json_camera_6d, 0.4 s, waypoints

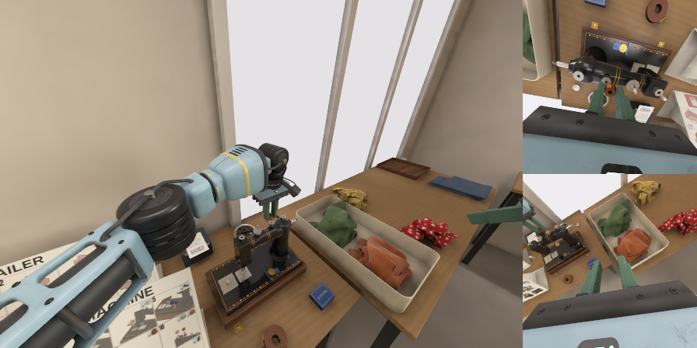R 415 78 322, -16 36 92, 97 -9 21, 30. L 29 138 586, -1 89 45, -83 24 -50, 20. Base. Camera 1464, 0 -89 -45
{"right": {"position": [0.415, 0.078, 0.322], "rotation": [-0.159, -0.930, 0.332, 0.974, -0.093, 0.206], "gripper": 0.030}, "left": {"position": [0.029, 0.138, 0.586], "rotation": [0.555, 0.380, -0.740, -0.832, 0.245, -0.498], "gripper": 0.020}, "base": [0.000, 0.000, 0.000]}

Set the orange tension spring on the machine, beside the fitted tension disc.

{"right": {"position": [0.414, 0.077, 0.322], "rotation": [-0.160, -0.932, 0.326, 0.974, -0.094, 0.207], "gripper": 0.030}, "left": {"position": [0.036, 0.158, 0.600], "rotation": [0.555, 0.374, -0.743, -0.832, 0.250, -0.496], "gripper": 0.014}, "base": [0.000, 0.000, 0.000]}
